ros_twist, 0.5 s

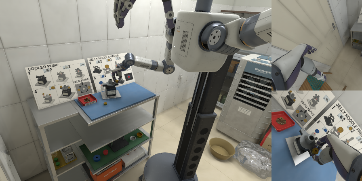R 408 -401 140, -1 0 -100, 67 -74 0, 20, tips 14 29 124, 24 64 125, 6 63 124, -10 40 66, -21 39 59. L 442 398 647, 0 0 -100, -100 0 0, 96, tips 15 12 123, 21 -106 124, 4 -106 125, -13 -107 122, -28 -104 102. Camera 548 763 676, -22 -86 -47, -97 22 6

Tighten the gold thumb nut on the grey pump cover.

right_twist: {linear: {x: 0.001, y: 0.001, z: 0.000}, angular: {x: 0.01, y: 0.00, z: -1.82}}
right_gripper: {position: 0.002}
right_thumb: {thumb_x: 0.003, thumb_y: 0.019, thumb_z: -0.005}
right_index: {index_x: -0.001, index_y: -0.012, index_z: -0.004}
right_middle: {middle_x: 0.000, middle_y: -0.010, middle_z: -0.003}
right_ring: {ring_x: 0.000, ring_y: -0.001, ring_z: -0.005}
right_little: {little_x: 0.002, little_y: 0.002, little_z: -0.005}
left_twist: {linear: {x: 0.000, y: 0.000, z: 0.000}, angular: {x: 0.00, y: 0.00, z: 0.00}}
left_gripper: {position: 0.096}
left_thumb: {thumb_x: 0.000, thumb_y: 0.000, thumb_z: 0.000}
left_index: {index_x: 0.000, index_y: 0.000, index_z: 0.000}
left_middle: {middle_x: 0.000, middle_y: 0.000, middle_z: 0.000}
left_ring: {ring_x: 0.000, ring_y: 0.000, ring_z: 0.000}
left_little: {little_x: 0.000, little_y: 0.000, little_z: 0.000}
